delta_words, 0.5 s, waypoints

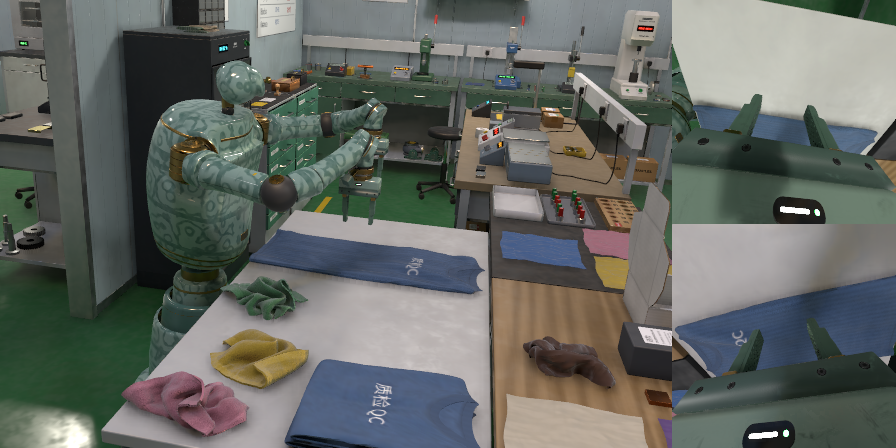R 92 608 1752, 0 100 0, -97 0 24, 62. L 141 588 2170, -1 100 -1, 96 0 -30, 59. Base. Camera 1599, 2 34 94, 100 -5 0

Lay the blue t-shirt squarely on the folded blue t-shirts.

R right 4 down 78 away 18 tipaway 0 open 4 L right 4 down 83 near 102 ccw 2 open 6 B500500500
